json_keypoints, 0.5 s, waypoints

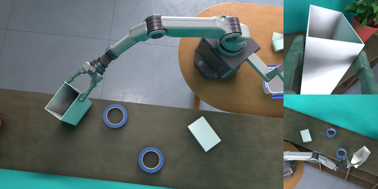R 640 -240 193, 98 8 -17, 8 -100 0, 82. Camera 570 107 1200, -13 -16 -98, -78 63 0
{"arm": {"points": [521.8, -249.6, 212.7, 635.4, -188.9, 192.7, 644.0, -290.2, 192.3]}}

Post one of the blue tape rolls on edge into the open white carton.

{"arm": {"points": [521.6, -247.0, 207.8, 636.5, -190.5, 188.1, 642.8, -288.2, 188.1]}}
